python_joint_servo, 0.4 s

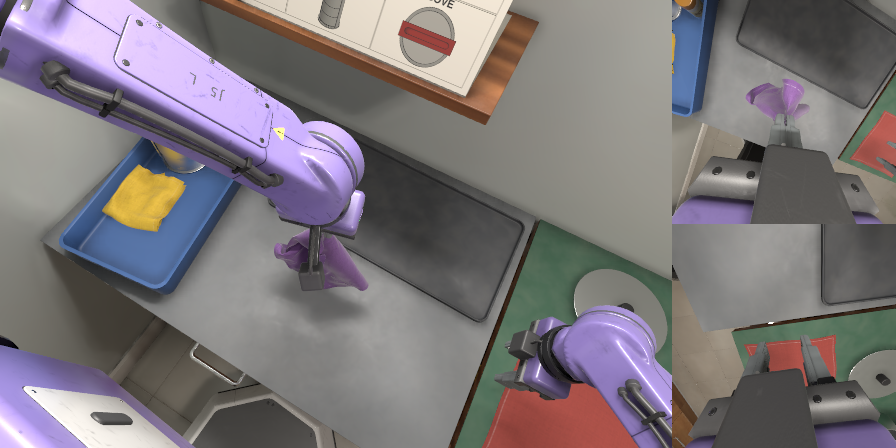R joints 98 67 63 111 -68 -79 -30, 455 -289 152, -1 8 -100, 100 9 0, 46. L joints 151 3 39 117 -35 -50 100, 433 54 291, 22 7 -97, 30 -95 0, 2. Torso joints 834. Base. Camera 219 -79 798, 40 22 -89, 55 -84 4
right.servo_j([1.709, 1.165, 1.095, 1.930, -1.179, -1.387, -0.530])
right.gripper.move(0.046)
left.servo_j([2.635, 0.050, 0.683, 2.039, -0.609, -0.871, 1.753])
left.gripper.move(0.002)
torso.move(0.834)
base.move(0.000, 0.000, 0.000)

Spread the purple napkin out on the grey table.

right.servo_j([1.710, 1.167, 1.095, 1.931, -1.179, -1.387, -0.530])
left.servo_j([2.673, 0.077, 0.832, 1.984, -0.470, -1.047, 1.721])
left.gripper.move(0.000)
